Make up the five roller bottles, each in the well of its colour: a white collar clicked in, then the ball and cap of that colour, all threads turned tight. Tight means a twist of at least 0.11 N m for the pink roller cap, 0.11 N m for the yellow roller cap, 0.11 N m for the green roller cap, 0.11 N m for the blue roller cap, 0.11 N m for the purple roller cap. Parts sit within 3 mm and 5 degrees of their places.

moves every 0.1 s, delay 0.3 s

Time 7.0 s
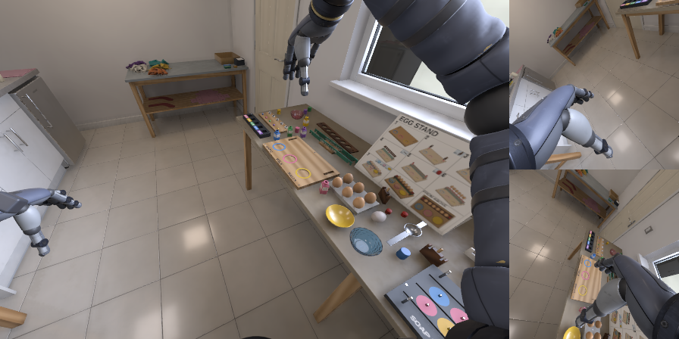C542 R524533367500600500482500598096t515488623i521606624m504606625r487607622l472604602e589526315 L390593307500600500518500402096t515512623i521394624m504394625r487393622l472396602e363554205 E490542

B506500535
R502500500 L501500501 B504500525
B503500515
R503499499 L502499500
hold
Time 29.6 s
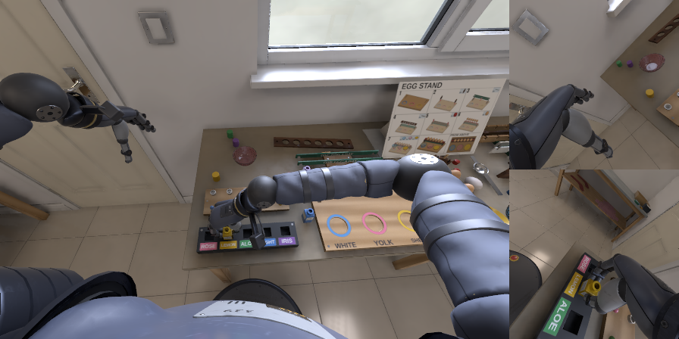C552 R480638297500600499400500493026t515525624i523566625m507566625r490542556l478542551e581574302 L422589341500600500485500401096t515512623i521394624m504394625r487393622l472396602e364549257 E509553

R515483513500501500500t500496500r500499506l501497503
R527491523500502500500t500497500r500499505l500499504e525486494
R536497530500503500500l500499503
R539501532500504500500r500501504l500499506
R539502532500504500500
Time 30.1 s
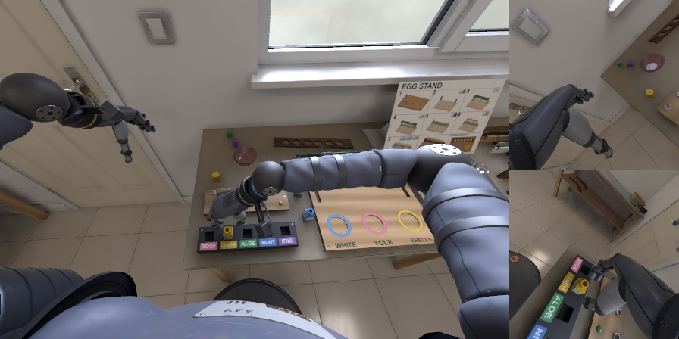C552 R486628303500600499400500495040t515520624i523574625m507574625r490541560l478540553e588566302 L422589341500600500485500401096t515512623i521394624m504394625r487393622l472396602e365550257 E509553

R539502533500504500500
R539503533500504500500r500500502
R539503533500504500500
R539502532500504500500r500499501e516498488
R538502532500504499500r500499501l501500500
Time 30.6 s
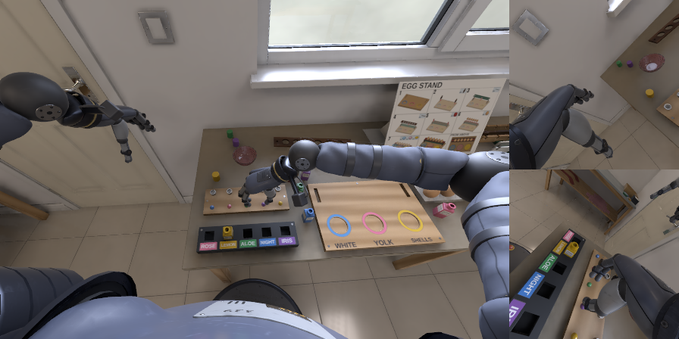C552 R507628321500600499400500503040t515519624i523574625m507574625r490541564l478539559e604565294 L422589341500600500485500401096t515512623i521394624m504394625r487393622l472396602e364550257 E509553

R538502533501504499500
R539503532501504500500
R539502533500504500500
R539502533500504500500
R537502531500503500500e501500499
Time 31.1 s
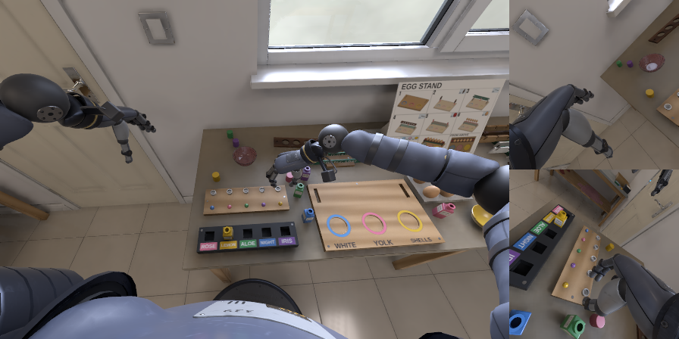C552 R529630339500600500401500510041t515519624i523574625m507574625r490540566l479539559e611567288 L422589341500600500485500401096t515512623i521394624m504394625r487393622l472396602e364550257 E509553

R534502529501503500500
R526501523
R518501515500501499500
R509501507
hold
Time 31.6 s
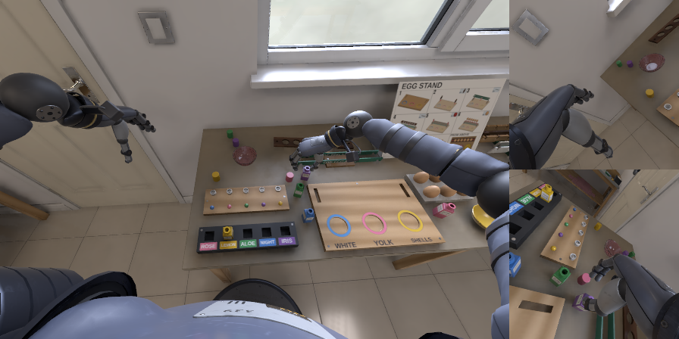C552 R547631355499600500401499516041t515519624i523574625m507574625r490540566l479539559e611568287 L422589341500600500485500401096t515512623i521394624m504394625r487393622l472396602e364549257 E509553

hold
hold
R501506500500501500500
R501513500500502500500
R500516499500502500500
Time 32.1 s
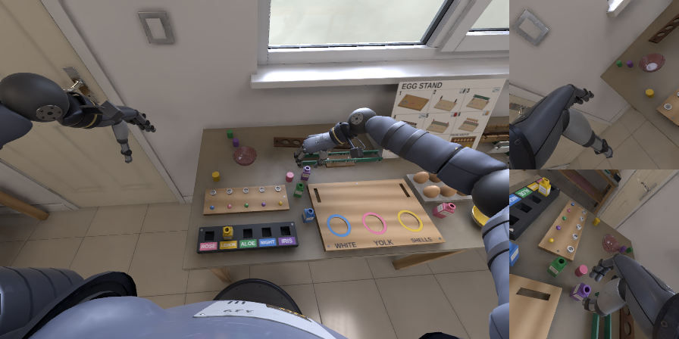C552 R550631357500600500401500516041t515519624i523574625m507574625r490540566l479539559e610568288 L422589341500600500485500401096t515512623i521394624m504394625r487393622l472396602e364549257 E509553

R500515499
R500514500
R500512500
R500507500
hold
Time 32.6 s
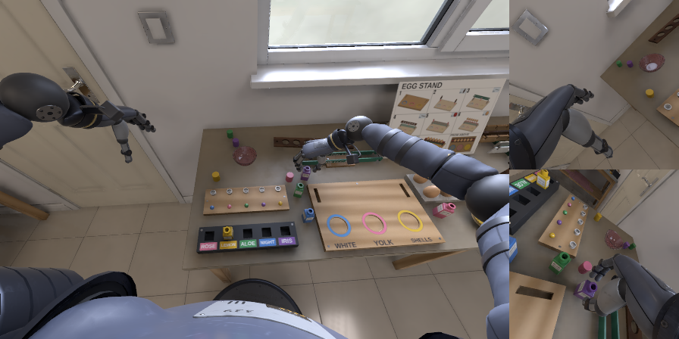C552 R550639357500600500402500519041t515519624i523574625m507574625r490540566l479539559e609572287 L422589341500600500485500401096t515512623i521394624m504394625r487393622l472396602e364549257 E509553

hold
Rt500504500i500496500m500496500
Rt500505500i500495500m500495500
Rt500505500i500495500m500495500
Rt500504500i500495500m500495500
Rt500504500i500495500m500495500
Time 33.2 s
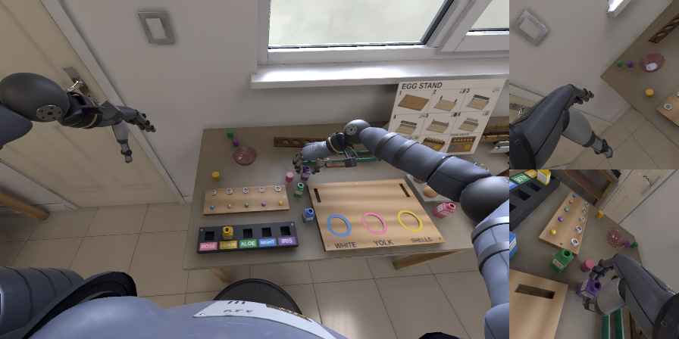C552 R550641357500600500402500519035t515522624i523571625m507571625r490540566l479539559e608573287 L422589341500600500485500401096t515512623i521394624m504394625r487393622l472396602e364549257 E509553

Rt500504500i500495500m500495500
Rt500501500i500494500m500495500
Rt500507498i500497499m499497498r500500499
Rt501516496i499494498m499494497r500500497l500500498
Rt502524493i499492497m499492496
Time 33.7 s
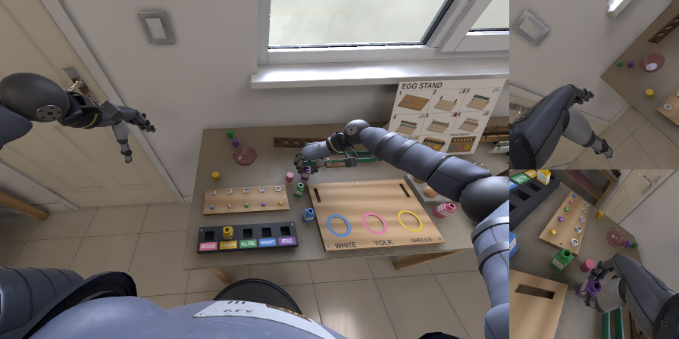C552 R550641357500600500402500519026t515525625i524565626m507565626r490540566l479539559e608573287 L422589341500600500485500401096t515512623i521394624m504394625r487393622l472396602e364549257 E509553

R500498500t502522494i499491497r500500497l501500497
R499490500t502521493i499489496m500489496r500500497e503493499
R499479500l501501497e505486500
R500466499500498500500r500500497e507482499
R499459496500497500500e508480499
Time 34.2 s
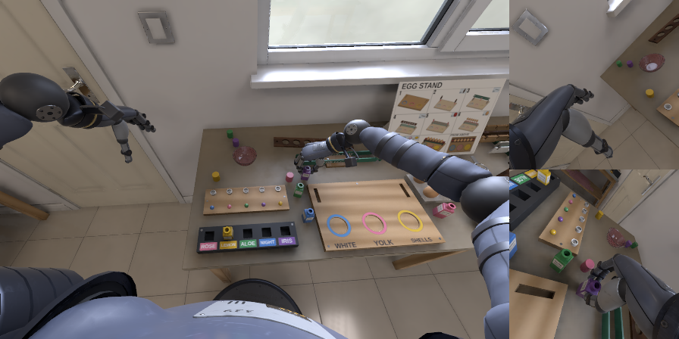C552 R550639356500600500402500519023t515527624i524565625m506565625r491540562l479539556e609572287 L422589341500600500485500401096t515512623i521394624m504394625r487393622l472396602e364550257 E509553

R494461485500496500500i498489497m499490496r499500497l500500498
R487469471500496500500
R483481461500496500500
R481492456500495500500r500501498l500501498e514494486
R480498454499494500500e512494488
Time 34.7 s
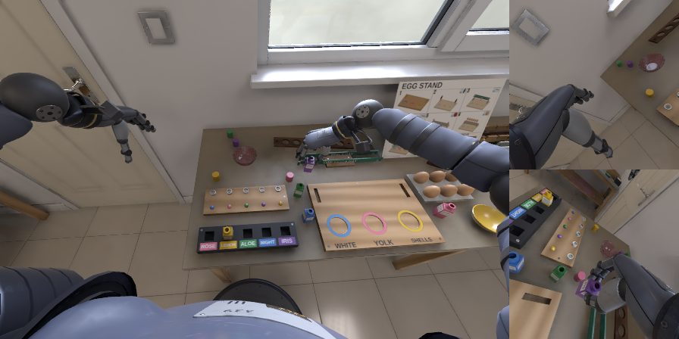C553 R547620350500600500401500513023t515527624i524565625m506565625r490540558l479540553e615562285 L422589341500600500485500401096t515512623i521394624m504394625r487393622l472396602e364549257 E509553

R479499455499494501500
R479500455500495500500
R479500454500495500500r500502499l500501499
R479502454500495500500
R480505455499495500500e501500498
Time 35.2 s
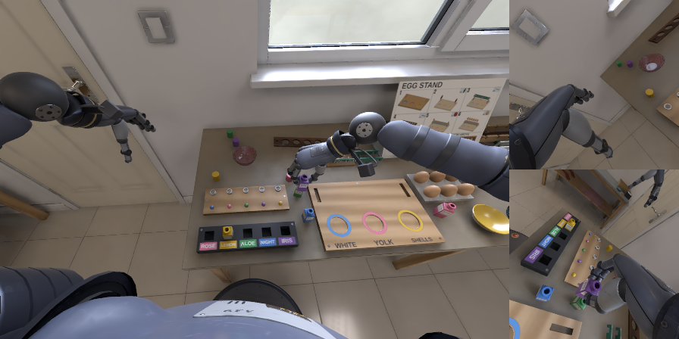C553 R536618325500600501400500503023t515527624i524565625m506565625r490541557l479541551e621560278 L422589341500600500485500401096t515512623i521394624m504394625r487393622l472396602e364549257 E509553

R482513460499496501500e500503499
R485520467500497501500
R490522479500497500500
R496519491
R499511498
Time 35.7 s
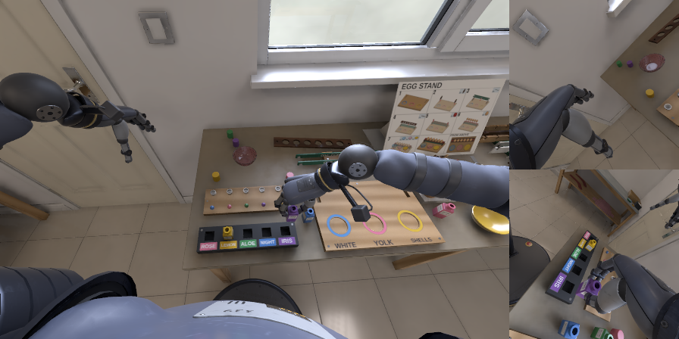C552 R526624303500600501400500495023t515527624i524565625m506565625r490543556l478542550e622562277 L422589341500600500485500401096t515512623i521394624m504394625r487393622l472396602e364549257 E509553

hold
hold
hold
R501508500499499500500
R501516500
R500518500
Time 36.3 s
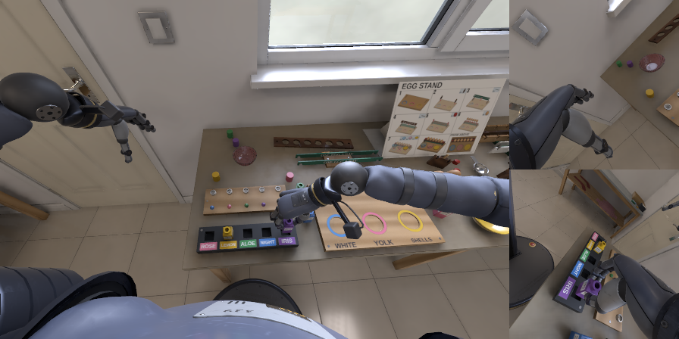C552 R524629300500600501400500494023t515527624i524565625m506565625r490543556l478542550e621565277 L422589341500600500485500401096t515512623i521394624m504394625r487393622l472396602e364550257 E509553

R500516500
R500514500
R500512500
R500507500
R500502500
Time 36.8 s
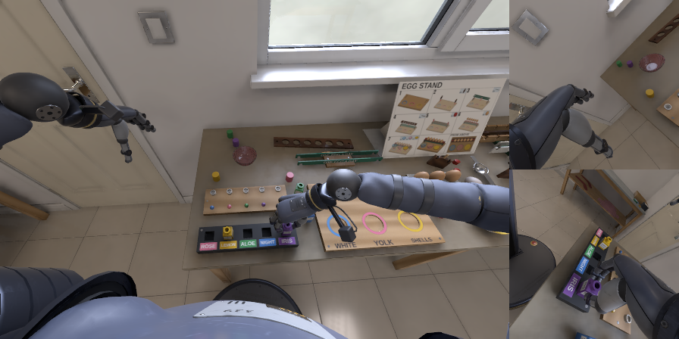C552 R525637300500600500400500493023t515527624i524565625m506565625r490543556l478542550e620569277 L422589341500600500485500401096t515512623i521394624m504394625r487393622l472396602e364549257 E509553

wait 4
R500501500
hold
hold
R500500500t501516496i499491498m500492498
R500498500t500505499i500497499m500497499
R500490500t500499500i500501500m500501500
R500481500t500498500i500502500m500502500
R501476502t500497500i500504500m500503500e504485501
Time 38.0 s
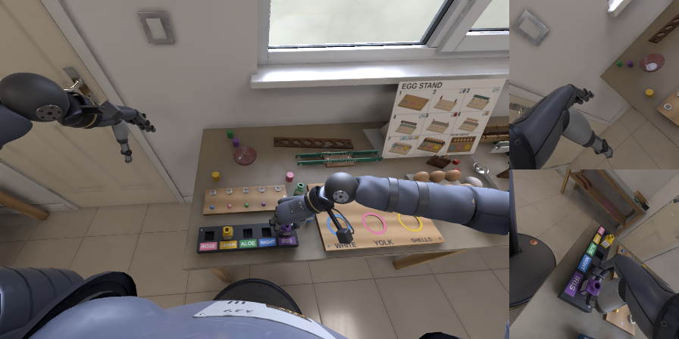C552 R525639300500600500400500493024t515527624i524565625m506565625r490543556l478542550e620570277 L422589341500600500485500401096t515512623i521394624m504394625r487393622l472396602e364549257 E509553

R503476507500502500500t500496500i500504500m500504500
R510485523499506500500t500495500i500507500m500507500r500500503l501498502
R517495539499510500500r500499504l500498505
R521501548500514500500r500498507l500499504
R522505549501516500500r500499504l500499506e499499501
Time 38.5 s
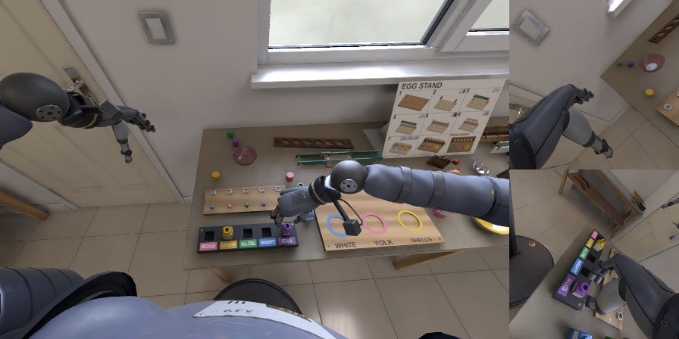C552 R527629305500600500400500497034t515522624i524571625m506570625r490543556l478541551e621565277 L422589341500600500485500401096t515512623i521394624m504394625r487393622l472396602e364550258 E509553

R521506548501515500500r499500504e497499504
R519505545500513500500r500500502l501499504e495501506
R515503535500510500500r500500502e495501506
R510502524501506500500r500500502
R505501512r500500502
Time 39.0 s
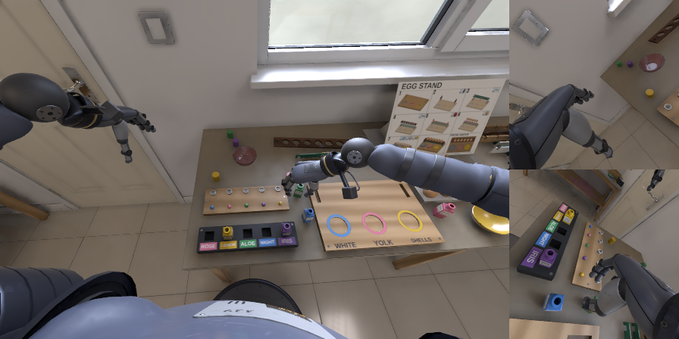C552 R538631331499600499403500523040t515520624i524574625m506574625r490541564l478539558e620565278 L422589341500600500485500401096t515512623i521394624m504394625r487393622l472396602e364550257 E509553

Rr500499501
Rr500499501
hold
R501501500
R501507500500502499500
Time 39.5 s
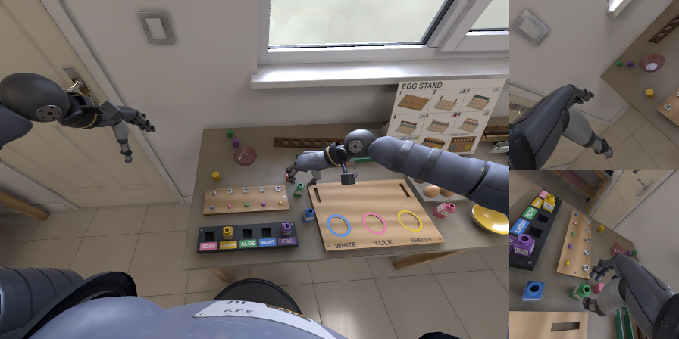C552 R540631338499600500404499529040t515520624i524574625m506574625r490540566l479539559e619565279 L422589341500600500485500401096t515512623i521394624m504394625r487393622l472396602e364550257 E509553

R501513499
R500515499500502500500
R500515500
R499514500
R500512499
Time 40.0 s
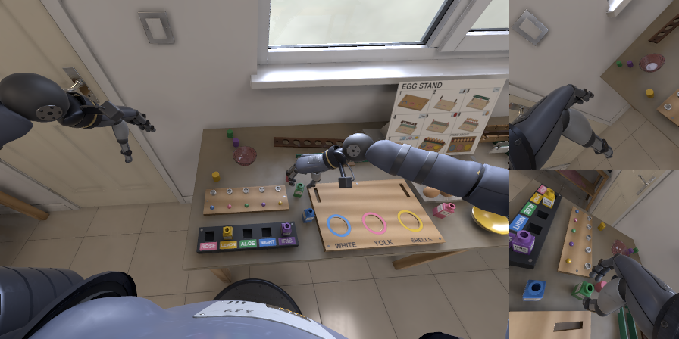C552 R541636337500600500405500531040t515520624i524574625m506574625r490540566l479539559e619567279 L422589341500600500485500401096t515512623i521394624m504394625r487393622l472396602e364550257 E509553

R500507500
hold
hold
hold
Rt500505500i500495500m500495500
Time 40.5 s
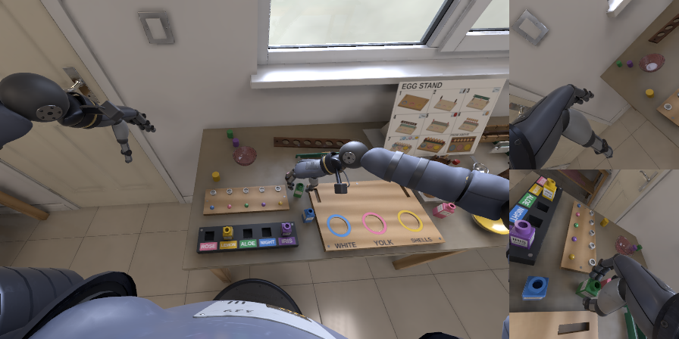C552 R541641338500600500405500531040t515520624i524574625m506574625r490540566l479539559e618570279 L422589341500600500485500401096t515512623i521394624m504394625r487393622l472396602e364550257 E509553

hold
Ri500495500m500495500
Rt500504500i500495500m500495500
Ri500495500m500495500
Rt500504500i500495500m500495500
Rt500499500i500499500m500499500
Rt500508498i499496499m500497498r500500499
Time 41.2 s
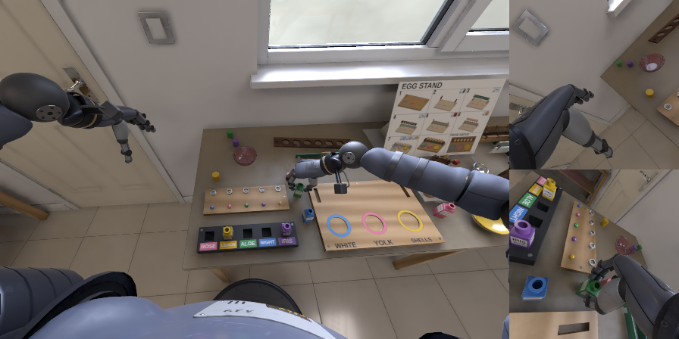C552 R541641338500600500405500531028t515525624i524567626m506567626r490540566l479539559e618570279 L422589341500600500485500401096t515512623i521394624m504394625r487393622l472396602e364550257 E509553

Rt501516496i499493498m500493497r500500497l500500498
Rt502522493i499490497m499490496l501500497
R500494499500499500500t502521494i499490497r500500497
R499484498500495500500t502521494i498489497m499489496r500500497l501501497
R492475493500486500500r500500497
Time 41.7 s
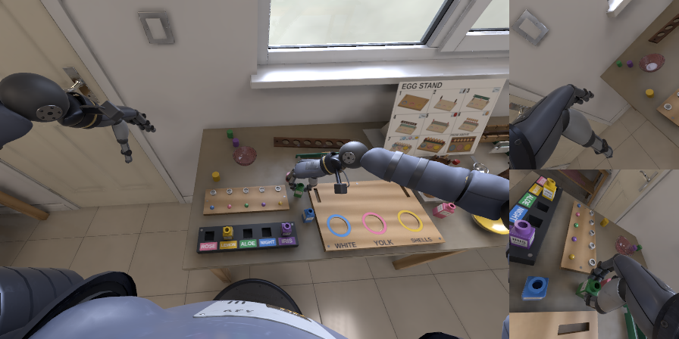C552 R541641338500600500405500531023t515527624i524565625m506565625r490540564l479539558e618570279 L422589341500600500485500401096t515512623i521394624m504394625r487393622l472396602e364549257 E509553

R481472484500474500500r500500497l500500498e492491512
R472477477500465500500r500500497l500500498e484494519
R468487474500461500500e477500523
R467495473499460500500e471505525
R468499473499460500500r500501498l500501498e467505526
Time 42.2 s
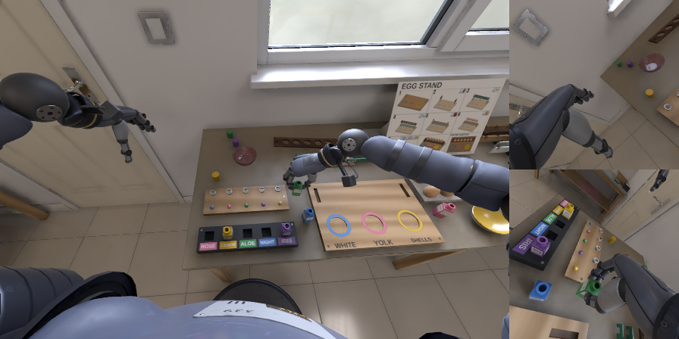C552 R533630331500600501400500496023t515527624i523565626m506565625r490540560l479539554e615566284 L421589341500600500485500401096t515512623i521394624m504394625r487393622l472396602e364550257 E509553

R470500474500460500500e464505525
R470500474500460500500e460502525
R469500474500460500500r499501499l500501499
R468500473500460500500
R467500472500460500500
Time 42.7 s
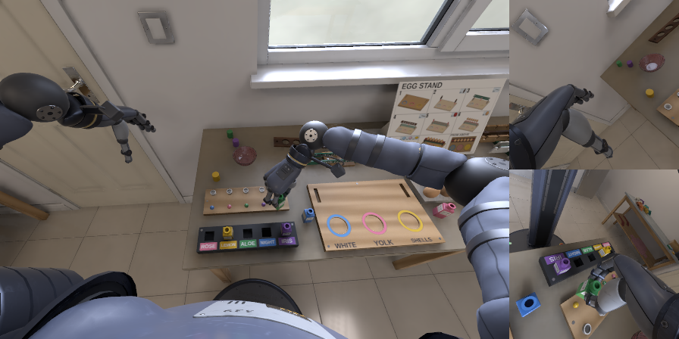C552 R516628316500600500431500427023t515527624i523565626m506565625r490541557l479540552e597568297 L422589341500600500485500401096t515512623i521394624m504394625r487393622l472396602e364549257 E509553

R465500471500462500500m500490497r500502499l500501500e446500516
R469500473500469500500e451498512
R477501479500479499500
R487501488500488500500
R495500495
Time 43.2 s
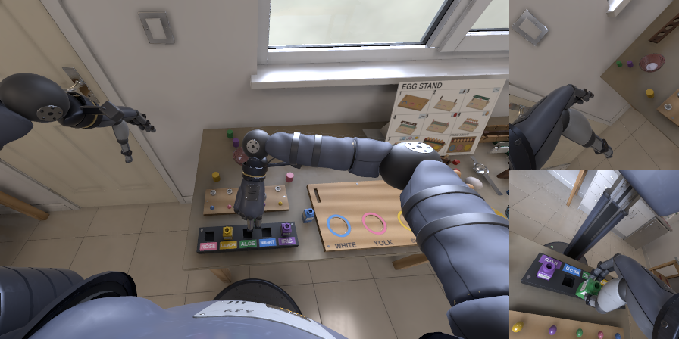C552 R498629301500600500496500400023t515527624i523565626m506565626r490543556l478542551e570569306 L422589341500600500485500401096t515512623i521394624m504394625r487393622l472396602e364550257 E509553

hold
hold
hold
R500508500499499500500
R501516500
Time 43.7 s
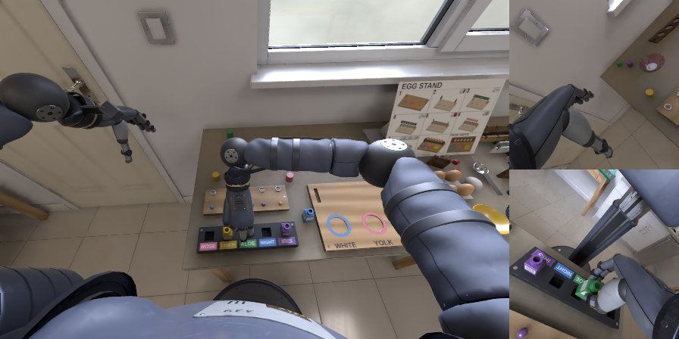C552 R495629298500600500507500400023t515527624i523565626m506565626r490543556l478542551e564569307 L422589341500600500485500401096t515512623i521394624m504394625r487393622l472396602e364550257 E509553

R501518500499500500500
R501516500
R500514500
R500512499500499500500
R500507499
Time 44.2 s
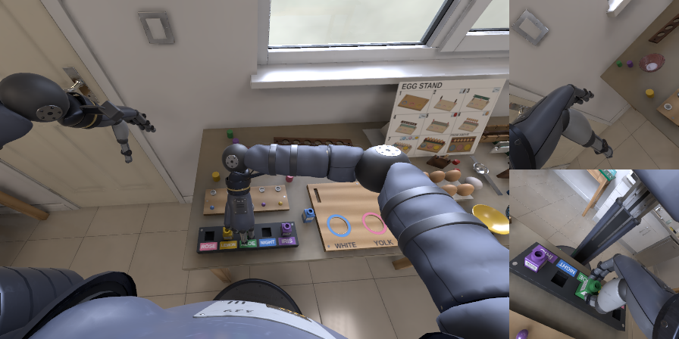C552 R495636298500600499507499400023t515527624i523565626m506565626r490543556l478542551e564574306 L422589341500600500485500401096t515512623i521394624m504394625r487393622l472396602e364550257 E509553

hold
hold
Rt500516496i500492498m500492497
R500498500t500505499i500497499m500497499
R500490500t500499500i500501500m500501500
R501481500t500498500i499503500m500502500e504489503
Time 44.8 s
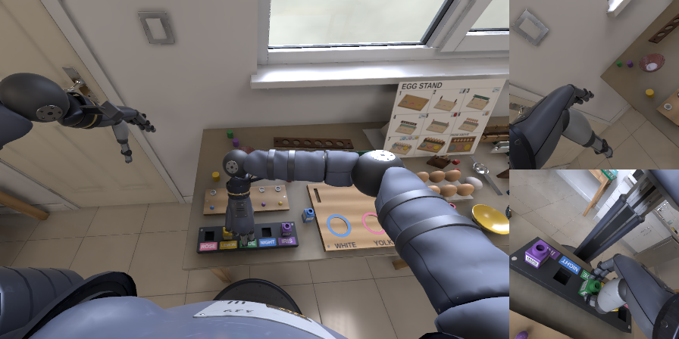C552 R495639298500600499508499400023t515527624i523565626m506565626r490543556l478542551e563576305 L422589341500600500485500401096t515512623i521394624m504394625r487393622l472396602e364550257 E509553

R502476500500502500500t500497500i499504500m500503500e506485504
R505476502500505500500t500496500i500504500m500504500e511485503
R520483506500515500500t500494500i500507500m500508500r500498504l501498503
R536491511500527500500t500496500r500499503l500499503
R543497513500534500500r500498507l501498505
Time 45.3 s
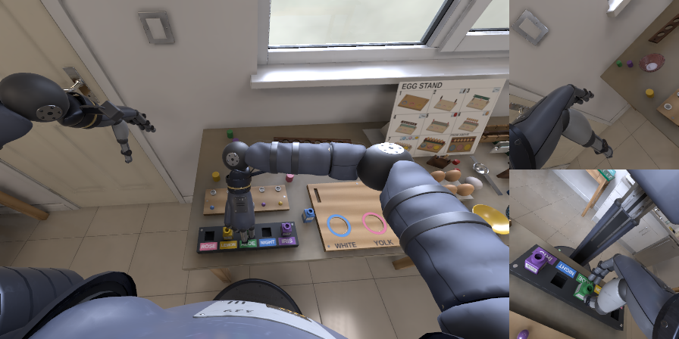C552 R496630298500600499505499400031t515523624i523569626m506568626r490543556l478542551e566570307 L422589341500600500485500401096t515512623i521394624m504394625r487393622l472396602e364550257 E509553

R543500512500537500500i501501500r500500504l500499503
R541501511500539500500r500500504e560497471
R539501511500539500500r500500502l500500502e556494467
R539501512500538499500r500500502e551494464
R540502512500538499500r500500502e547495460
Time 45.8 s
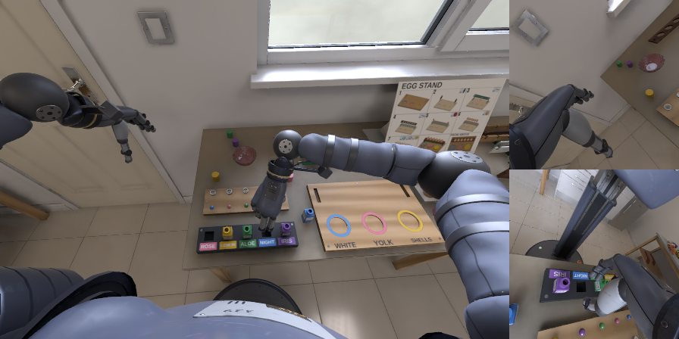C552 R517628305500600499445499417041t515519624i524574626m506575626r490541563l478540556e598569296 L421589341500600500485500401096t515512623i521394624m504394625r487393622l472396602e364550257 E509553

R541502512500537500500r500500502l500500502e542494458
R541503512500533500500r500499501e535493460
R532505509500525500500r500499501
R520508506501515500500l501499501
R509506503500507499500
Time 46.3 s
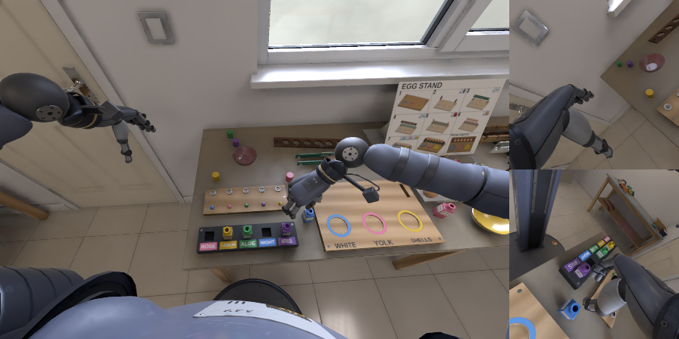C552 R539629311500600499404500473041t515519624i524574626m506575626r490541566l478540559e623565275 L421589341500600500485500401096t515512623i521394624m504394625r487393622l472396602e364550257 E509553

R503502501500502499500
hold
hold
R499507500
R498514500
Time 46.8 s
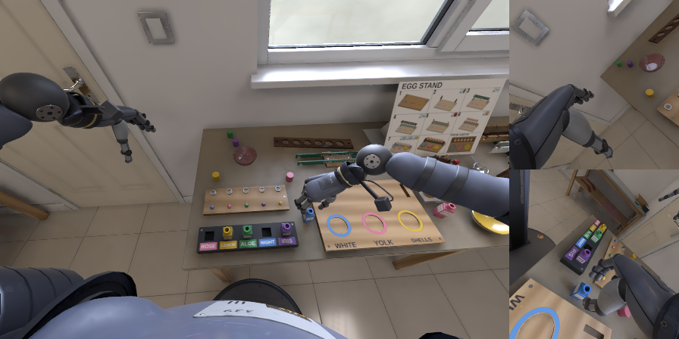C552 R545631313500600500401500487041t515519624i524574626m506575626r490540566l479539560e626565269 L422589341500600500485500401096t515512623i521394624m504394625r487393622l472396602e364549257 E509553

R499517500500500501500
R500516500
R500514499
R500512499
R500507500
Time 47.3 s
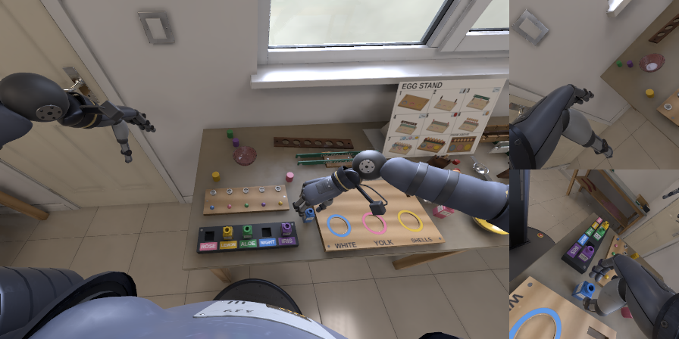C552 R545637313499600500401499487041t515519624i524574626m506575626r490540566l479539560e625568269 L422589341500600500485500401096t515512623i521394624m504394625r487393622l472396602e364549257 E509553

hold
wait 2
Rt500505500i500494500m500494499
hold
Rt500505500i500494500m500494500
Rt500504500i500494500m500495500
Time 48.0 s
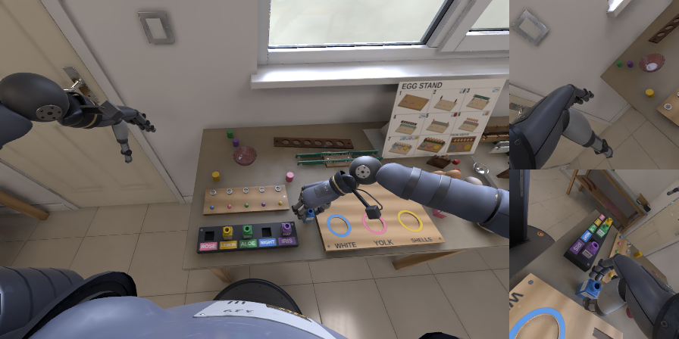C552 R545641313499600500401499487041t515519624i524574626m506575626r490540566l479539560e625570270 L422589341500600500485500401096t515512623i521394624m504394625r487393622l472396602e364550257 E509553

Rt500504500i500494500m500495500
Rt500504500i500494500m500495500
Rt500499500i500499500m500495500
Rt501506499i499496499m500498499
Rt502515496i498493497m500496497r500500497l500501498
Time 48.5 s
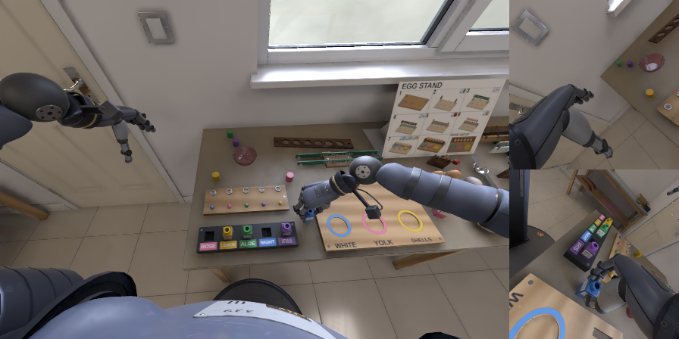C552 R545641313499600500401499487026t515525625i524565626m506566625r490540566l479539560e625570270 L422589341500600500485500401096t515512623i521394624m504394625r487393622l472396602e364550257 E509553

Rt502524493i498489496m499493496l501500497
R500494500500499500500t502523493m499491496r500500497
R500484500500496500500i499488497r500500497l501500497
R500472500500488500500r500500497
R499460500500478500500r500500497l500500498e494484515
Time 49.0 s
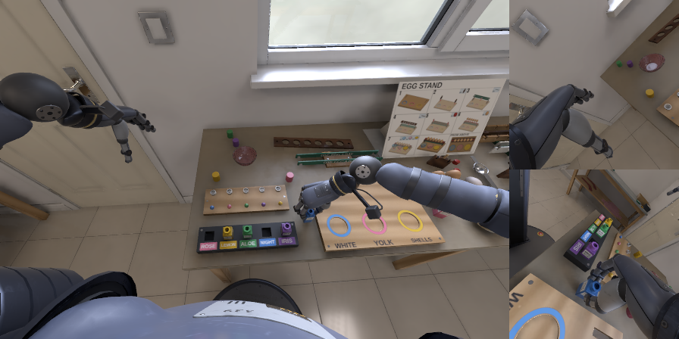C552 R545641313500600500401500487023t515526624i524564625m506565625r490540564l479539558e625570270 L422589341500600500485500401096t515512623i521394624m504394625r487393622l472396602e364549257 E509553

R491458497500469499500i498488496r500500497l500500498e486482526
R478466491500464499500e476489534
R467477487500462500500r500501497l500501498e467495539
R461488485499461500500e458498542
R459496483499461499500e453501540
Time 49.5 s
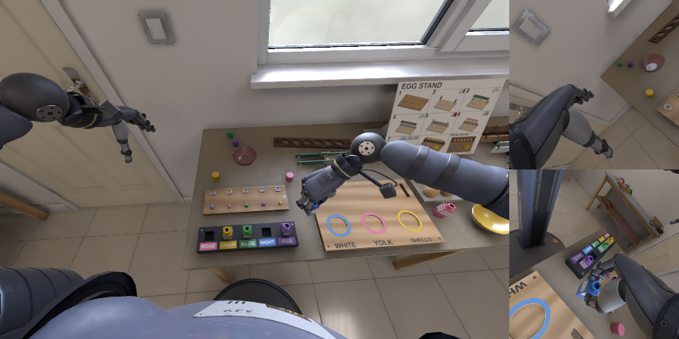C552 R542623312500600500413500451023t514526624i524564626m506564625r490540560l479539554e619563280 L421589341500600500485500401096t515512623i521394624m504394625r487393622l472396602e364549257 E509553

R458501482500461500500r499501499l500501499e447503537
R460508483500463500500e445507531
R462516484500466500500e444510525
R471521488500473500500r500501499l500501499e454511516
R485522493500482500500e470510508
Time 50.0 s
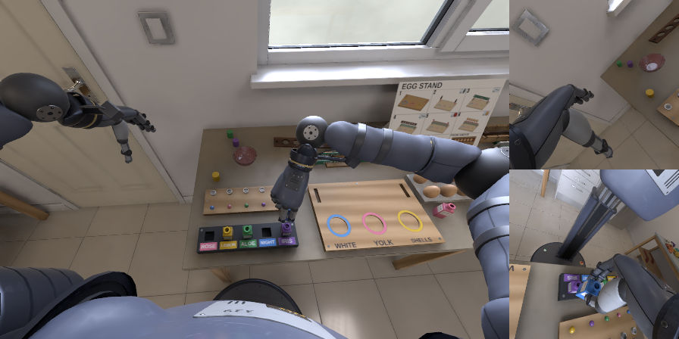C552 R520619303500600500469500405023t514526624i524563626m506564625r490541557l478541552e593564300 L422589341500600500485500401096t515512623i521394624m504394625r487393622l472396602e364549257 E509553

R495516498500490500500
R500507499
hold
hold
hold
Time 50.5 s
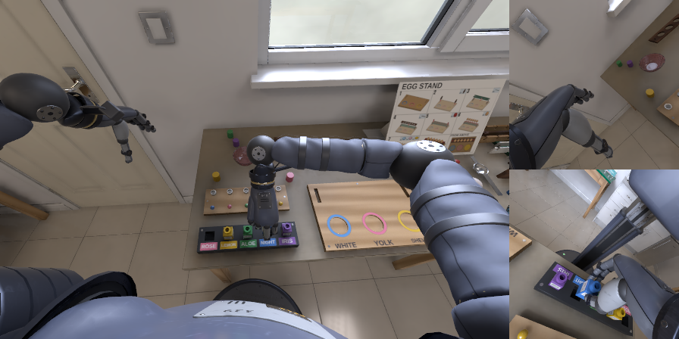C552 R510629299501600500507500400023t514526624i524563626m506564625r490542556l478542551e578568305 L422589341500600500485500401096t515512623i521394624m504394625r487393622l472396602e364549257 E509553

R500508500500501500500
R501516500500503499500
R501517500
R500516500
R499514500500501500500
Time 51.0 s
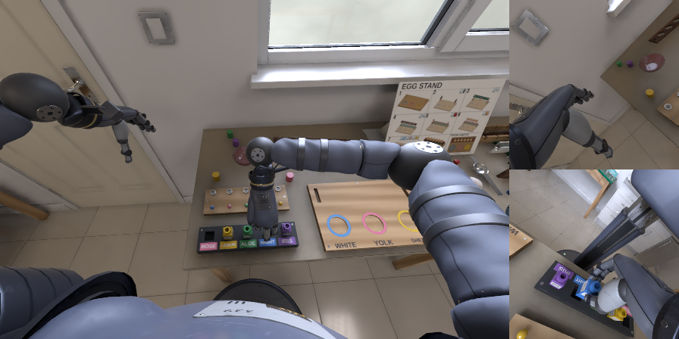C552 R510631299501600500506500400023t514526624i524563626m506564625r490542556l478542551e578570304 L422589341500600500485500401096t515512623i521394624m504394625r487393622l472396602e364550257 E509553

R500512500
R500507500
R500502500
hold
hold
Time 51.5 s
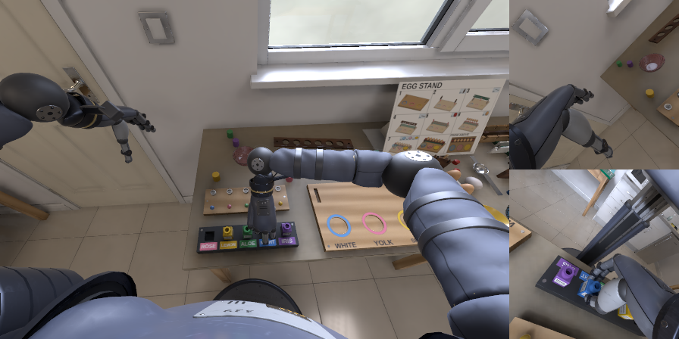C552 R510639299502600499503499400023t514526624i524563626m506564625r490542556l478542551e577574303 L422589341500600500485500401096t515512623i521394624m504394625r487393622l472396602e364549257 E509553

Rt502511497i499494498m500496498
R500497500t500499500i500499500m500499500
R500489500t500498500i500501500m500501500
R501481500t500498500i500503500m500503500
R502477500t500498500i500504500m500504500e504486503
R506477500500502500500t500494500i500510500m500508500r500499502l500499501e510485501
R522483502500507501500t501496500r500497503l500500503e529490493
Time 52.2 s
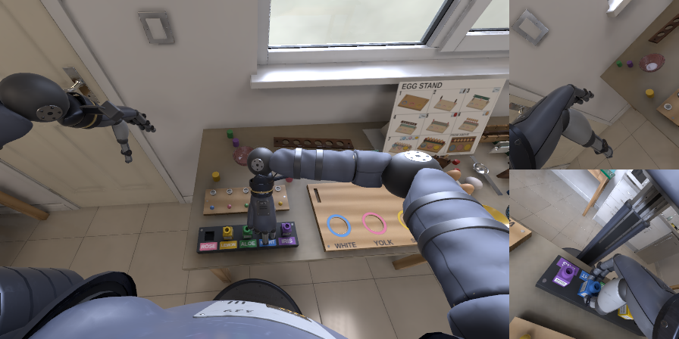C552 R510636299502600500503499400027t514524624i524565626m506565625r490542556l478542551e578572303 L422589341500600500485500401096t515512623i521394624m504394625r487393622l472396602e364549257 E509553

R539491505500511503500r500499506l501498504e546494484
R549496506500514504500l501498506e554495476
R553499506500516504500r500500503e555496469
R553501505501517504500r500500502l500499504e554497463
R552502505501518504500r500500502e550497459
